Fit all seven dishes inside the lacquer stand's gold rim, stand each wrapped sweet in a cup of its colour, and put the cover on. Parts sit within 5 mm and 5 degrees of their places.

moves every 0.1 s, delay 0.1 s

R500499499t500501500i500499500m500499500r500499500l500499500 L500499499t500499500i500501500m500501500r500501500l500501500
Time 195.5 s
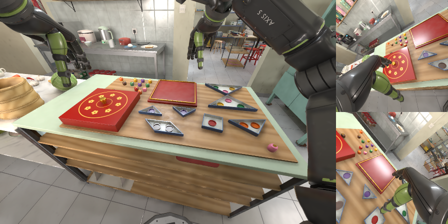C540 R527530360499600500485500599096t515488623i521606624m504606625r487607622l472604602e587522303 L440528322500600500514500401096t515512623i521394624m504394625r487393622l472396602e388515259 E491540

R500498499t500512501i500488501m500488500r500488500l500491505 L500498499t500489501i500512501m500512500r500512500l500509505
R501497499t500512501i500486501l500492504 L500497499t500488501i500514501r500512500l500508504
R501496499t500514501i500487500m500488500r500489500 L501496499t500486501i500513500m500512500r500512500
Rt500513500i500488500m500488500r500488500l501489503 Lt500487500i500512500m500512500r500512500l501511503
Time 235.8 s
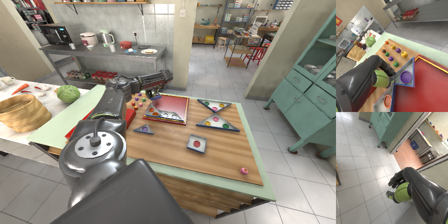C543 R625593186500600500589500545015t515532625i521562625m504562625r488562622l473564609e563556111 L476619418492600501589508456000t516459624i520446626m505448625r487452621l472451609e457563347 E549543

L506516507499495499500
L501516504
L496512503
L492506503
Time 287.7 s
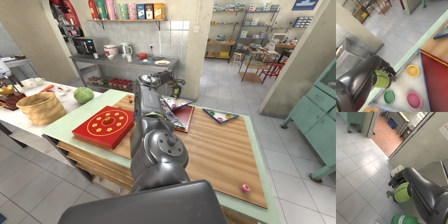C537 R587577126500600500600500492015t515532625i521562625m504562625r488562622l473564609e501558092 L521614441497600491442491419000t515459624i520445625m503449626r488455619l472450609e485554357 E580537

L507502508498501501500
L505505501498500501500
L502505498
L500503500501500501500
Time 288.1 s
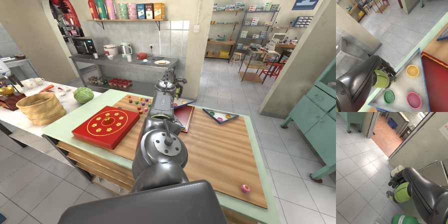C537 R587577126500600500600500492015t515532625i521562625m504562625r488562622l473564609e501558092 L524616443497599488441488420000t515459624i520445625m503449626r488455619l472450609e499560357 E580537

L500504500
L499509497500500500500
L498510496499500500500e499506499
L496506498
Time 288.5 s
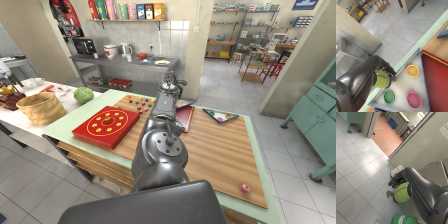C537 R587577126500600500600500492015t515532625i521562625m504562625r488562622l473564609e501558092 L523620443497599488441488420000t515459624i520445625m503449626r488455619l472450609e501562357 E580537

L493500499501499500500
Re500500500 L495497497e464496500
L501496492500500500500e454490499
L505491490500503502500t504469484i500517493m501510495r500499501
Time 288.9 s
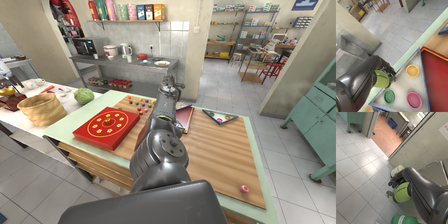C537 R587578126500600501600500492015t515532625i521562625m504562625r488562622l473564609e500558093 L520623443499599488443490419000t515459624i520445625m503449626r488455619l472450609e493562358 E580537

L506492491
L504495493
Lm503509495r501503499
hold
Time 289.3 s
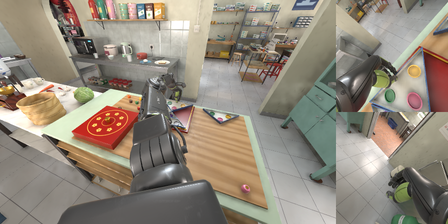C537 R587577126501600500600500492015t515532625i521562625m504562625r488562622l473564609e501558092 L522621440497599488441488420000t520459624i526446625m502450625r488453620l472450609e487554357 E580537

Lt498468483i494517492m502508495
hold
hold
Lr499500500
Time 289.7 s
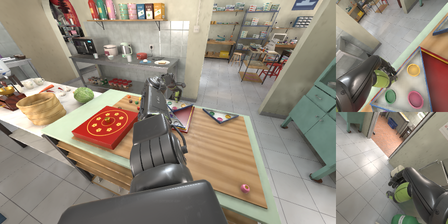C537 R587577126500600500600500492015t515532625i521562625m504562625r488562622l473564609e501558092 L521621440497599488441488420000t519459624i520445625m504450625r489456620l472450609e487554357 E580537

hold
hold
L499499500
L496501501500502500500t498469484r501501500
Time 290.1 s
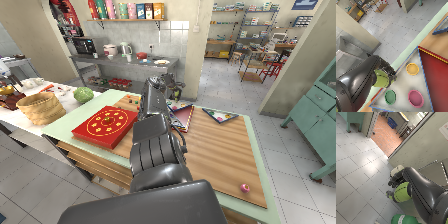C537 R587577126500600500600500492015t515532625i521562625m504562625r488562622l473564609e501558092 L521621440497599488441488420000t518459624i520445625m504450625r488455620l472450609e487555357 E580537

L497504501
L500506501
L501505500
hold
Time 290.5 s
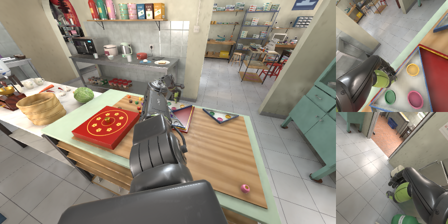C537 R587577126500600500600500492015t515532625i521562625m504562625r488562622l473564609e501558092 L521624441497599488439489421000t518459624i520445625m504450625r489455621l472450609e489559357 E580537

L500498499500500501500
hold
hold
L501499499t499474487i500515493m500506497
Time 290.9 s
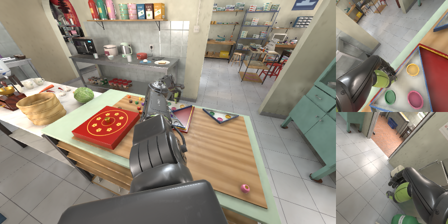C537 R587577126500600500600500492015t515532625i521562625m504562625r488562622l473564609e501558092 L520624441496599488439488422000t518459624i521445625m504450625r489455621l472450609e489560357 E580537

Lt498489496i500507498m500503499r500501500
Lt500501500i500499500m500499500r500499500l500499500
Lt500503500i499497500m500497500r500497500l500497500
Lt500504500i499495500m500495500r500495500l499495500
Lt499507500i500492500m500489500r500486501l501491500
Lt498506500i501491500m500491500l500490500
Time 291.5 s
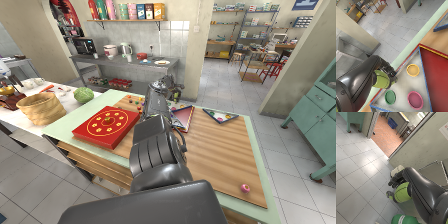C537 R587577126500600500600500492015t515532625i521562625m504562625r488562622l473564609e501558092 L520624441496599488439488422004t518463624i520442625m504446625r488451621l472446609e489560357 E580537

Lt498504500i501496500r499491500l501493500
Li501501500r499496500l500495500
Li500503500
L502498500t499500500r500498500
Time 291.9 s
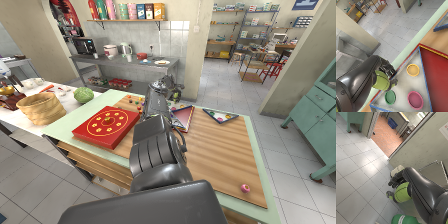C537 R587577126500600500600500492015t515532625i521562625m504562625r488562622l473564609e501558092 L520624441496599488439488422016t516468624i521437625m504438625r488439621l472437609e489560357 E580537

L503492499i500501500
L506485497
L517481493501499500500
L532482488502498499500
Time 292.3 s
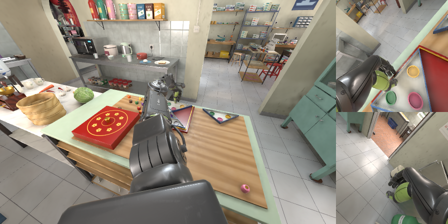C537 R587577126500600500600500492015t515532625i521562625m504562625r488562622l473564609e501558092 L522620440496599488439488421015t515468624i521438625m504438625r488437621l472436609e487555357 E580537

L544489484502498499500
L553496481502498499500
L557501480502498499500
L557501480502497499500
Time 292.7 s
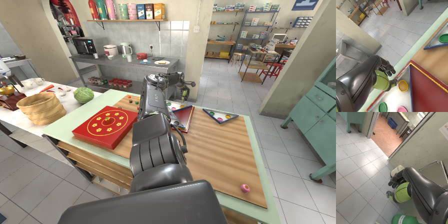C537 R587577126500600500600500492015t515532625i521562625m504562625r488562622l473564609e501558093 L541616433497600491442491419015t515468624i521438625m504438625r488437621l472436609e487553357 E580537

L556500481502497499500
L556500481502497499500
L556499481503497499500
L556499480503497499500
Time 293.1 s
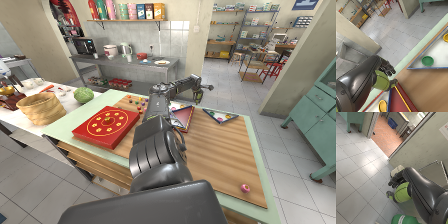C537 R587577126500600500600500492015t515532625i521562625m504562625r488562622l473564609e501558092 L565616425499600494446494416015t515468624i521438625m504438625r488437621l472436609e498567357 E580537

L555500480503498500500
L555500480503498500500e543512492
L551500482503498500500
L545501484502498500500
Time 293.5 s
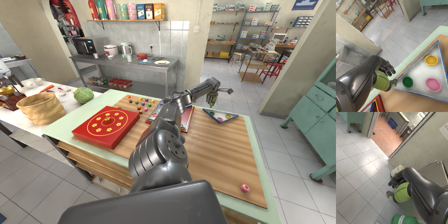C537 R587577126500600500600500492015t515532625i521562625m504562625r488562622l473564609e501558092 L589616417500600498449498414015t515468624i521438625m504438625r488437621l472436609e516573353 E580537

L532506488501498500500
L518509493501499499500
L506508498
L500504499501500500500
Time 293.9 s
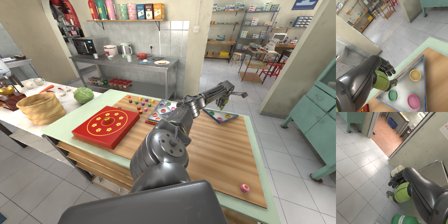C537 R586577126500600500600500492015t515532625i521562625m504562625r488562622l473564609e500558093 L600619413500600500451500413015t515468624i521438625m504438625r488437621l472436609e524575350 E580537

hold
hold
L500498500
hold
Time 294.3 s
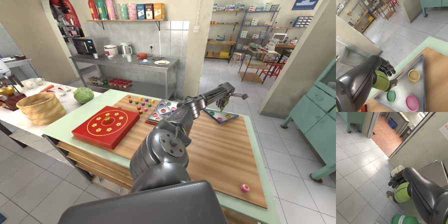C537 R587577126500600500600500492015t515532625i521562625m504562625r488562622l473564609e501558093 L601619413500600500451500413015t515468624i521438625m504438625r488437621l472436609e524575350 E580537

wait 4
L499499500
hold
hold
hold
L497507500499500500500
L495514501498500499500t500495500i500504500m500505500r500504500l500505500
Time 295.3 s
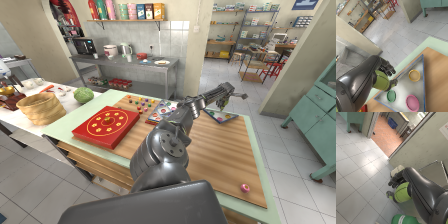C537 R587577126500600500600500492015t515532625i521562625m504562625r488562622l473564609e501558093 L600620413500600500451500413015t515468624i521438625m504438625r488437621l472436609e524575350 E580537

L496517501
L498515500t500495500i500505500m500505500r500504500l500505500
L500509499t500495500i500505500m500505500r500504500l500505500
Lt500496500i500500499m500505500r500504500l500505500
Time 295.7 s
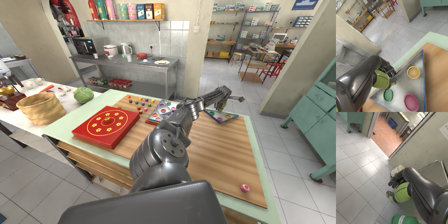C537 R587577126500600500600500492015t515532625i521562625m504562625r488562622l473564609e501558092 L599627413501600498451499413005t515463624i521441626m504443625r488442621l472441609e524577349 E580537

Lt500495500i500499500m500505500r500504500l500505500
Lt500495498i500504499m500501499r500507500l500504500
Lt502483493i499512497m501504497
Lt504473486i499518493m501508495
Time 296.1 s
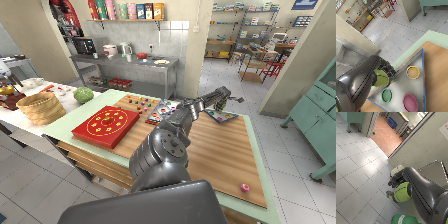C537 R587577126500600500600500492015t515532625i521562625m504562625r488562622l473564609e501558093 L599627413501600498451499413000t515459624i521443626m504446626r488448622l472447609e524578349 E580537

L500498500t504470484i499518492m501510495r501504498
L499491500i498518492r501505498l501501500
L498482499500502500500i497518492
L492473497500507500500r500503498
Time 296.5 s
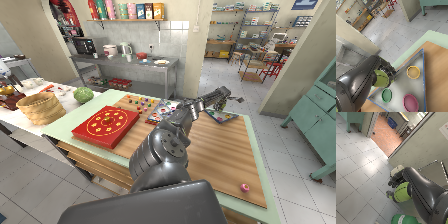C537 R587577126500600500600500492015t515532625i521562625m504562625r488562622l473564609e500558092 L599625413501600498451499413000t516457623i518444625m504447625r488451621l472448609e522577350 E580537

L484470494500513500500i502519492r500502499
L476475493499520500500t501471485m500507497
L470483492498525501500
L468491491498528501500i504520491m501506497
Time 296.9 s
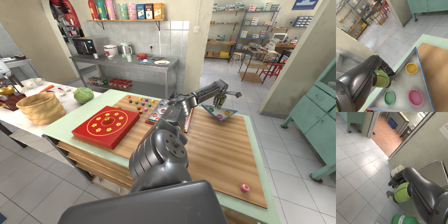C537 R587577126500600500600500492015t515532625i521562625m504562625r488562622l473564609e501558092 L591615411500600498432499427000t517457624i516444625m504449624r488454620l473449609e508572355 E580537

L468496490498529501500
L468498490499529501500
L468497490499528501500
L467497490499528501500t500471485
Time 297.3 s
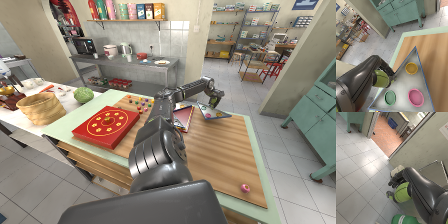C537 R587577126500600500600500492015t515532625i521562625m504562625r488562622l473564609e501558092 L578614407497600498408497461000t517457624i516444625m504448624r488454619l473449609e493565357 E580537

L467497489499529501500
L467497490499529502500
L468497490499529502500
L468498489499529501500
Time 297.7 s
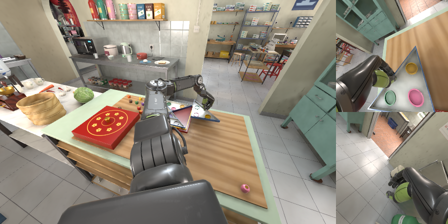C537 R587577126500600500600500492015t515532625i521562625m504562625r488562622l473564609e501558092 L564614403495600499400495503000t516457624i516444625m504448624r488454620l473449609e488554357 E580537

L468498489500528501500t499471485i503521491m500506497
L468498490500527502500
L471498490500525502500
L478499492499519502500t498470484i498516493r501503498
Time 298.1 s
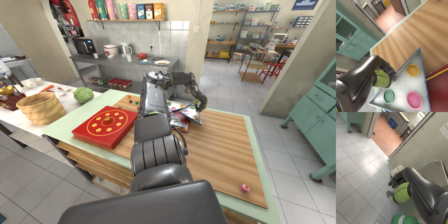C537 R587577126500600500600500492015t515532625i521562625m504562625r488562622l473564609e501558092 L550614399494600501410494543000t517459624i522446625m504448625r488451621l473449609e486547357 E580537

L485498495499513501500i498514494m500506497r501505498
L492499497500506501500
Li499516493r500503499
L501498499500500501500i497515493m501505497r501505498
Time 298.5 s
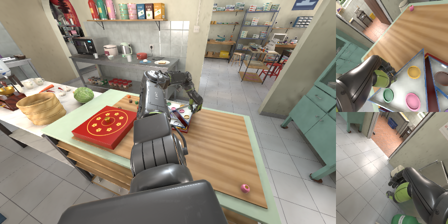C537 R587577126500600500600500492015t515532625i521562625m504562625r488562622l473564609e501558092 L545614397494600502418493557000t517459624i523446625m503448625r488452621l473449609e486546357 E580537

L501499499
hold
Lt497470484i499517492
hold
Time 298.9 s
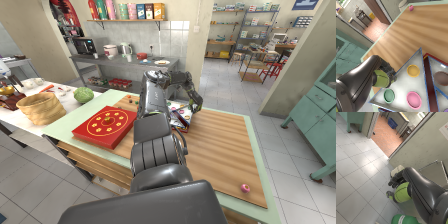C537 R587577126500600500600500492015t515532625i521562625m504562625r488562622l473564609e501558092 L545614397493600502418493557000t517458624i520445625m504448624r488453621l473449609e486547357 E580537

hold
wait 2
L501498499t496471484m500505498r501505497
hold
hold
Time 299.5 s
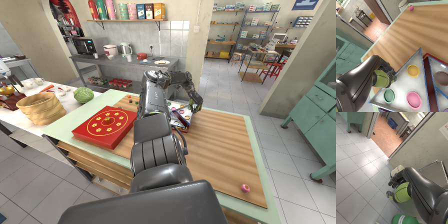C537 R587577126500600500600500492015t515532625i521562625m504562625r488562622l473564609e501558092 L545614397493600502418493557000t516458624i520445625m503448624r488454620l473449609e486547357 E580537

L502500500501500503500
L502504502502500506500
L501510502502500505500i500518492m501504498r501504498
L500514501501499503500
